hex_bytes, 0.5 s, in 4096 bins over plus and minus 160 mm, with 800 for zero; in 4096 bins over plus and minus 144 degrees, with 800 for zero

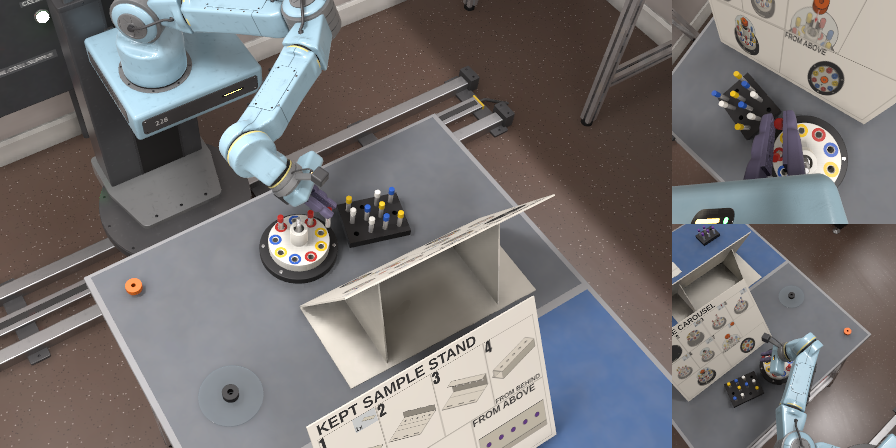R 21 1304 934, 74 63 -22, -29 0 -96, 10. Camera 1445, 2 82 57, 100 -3 0

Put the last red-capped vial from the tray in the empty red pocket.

654A2E8518398017D1FFF
